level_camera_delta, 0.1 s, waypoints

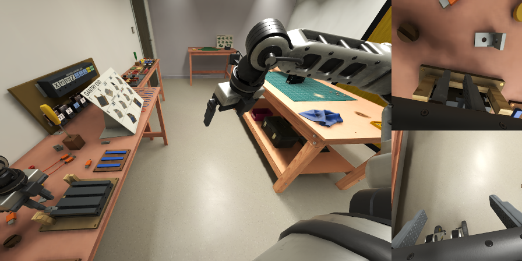R 88 227 334, -15 93 34, 91 0 40, 110. L -529 486 188, 1 100 1, -2 -1 100, 23. Base. Camera 538, 0 64 76, 100 0 0

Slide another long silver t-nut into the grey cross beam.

L528498501500500500500 B500500500
